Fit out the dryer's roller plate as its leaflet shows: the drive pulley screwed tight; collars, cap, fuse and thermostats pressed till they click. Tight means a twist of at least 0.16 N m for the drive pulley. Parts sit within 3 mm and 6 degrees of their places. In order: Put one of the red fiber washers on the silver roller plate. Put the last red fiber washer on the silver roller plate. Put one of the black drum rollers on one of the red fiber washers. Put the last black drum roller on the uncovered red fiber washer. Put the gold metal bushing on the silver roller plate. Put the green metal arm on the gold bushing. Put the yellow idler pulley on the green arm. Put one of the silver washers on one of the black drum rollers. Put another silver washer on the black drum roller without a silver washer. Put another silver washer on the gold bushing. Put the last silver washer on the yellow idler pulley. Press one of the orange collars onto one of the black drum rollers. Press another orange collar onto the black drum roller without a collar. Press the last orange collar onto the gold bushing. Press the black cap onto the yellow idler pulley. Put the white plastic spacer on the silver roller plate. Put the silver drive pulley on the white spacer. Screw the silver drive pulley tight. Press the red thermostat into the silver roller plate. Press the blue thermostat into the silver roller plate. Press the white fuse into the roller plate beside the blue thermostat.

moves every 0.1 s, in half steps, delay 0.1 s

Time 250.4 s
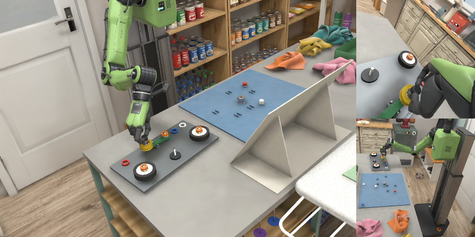C533 R452673485500600500464500407008t517530607i519562608m507545563r490543555e417646565

hold
R500504500t502504498
R500510500
R500514500500498500500
R500512500
R500508503
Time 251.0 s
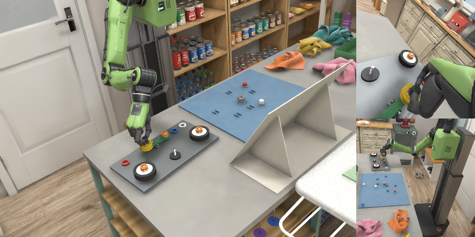C533 R452675484500600500465500407008t518530607i519562608m507545563r490543555e417646565

R501502502
hold
hold
hold
R500502500t500506497i501491495r500500501
R500504500t501510495i502487493
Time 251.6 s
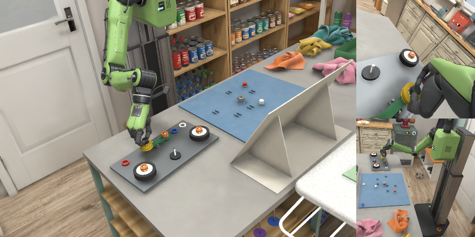C533 R452676485500600500465500406008t518530607i519562608m507545563r490543555e417646566

R502506499500498500500t501511495
R502508499t501512494i502486492
R501510502t501512495
R500514500
R498514501
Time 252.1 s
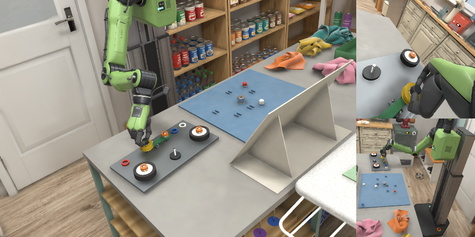C533 R452676484500600500466500406008t518530607i518562608m507545563r490543556e417646566

R498514501
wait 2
R498506501
R498502501
R499498498
R499496498
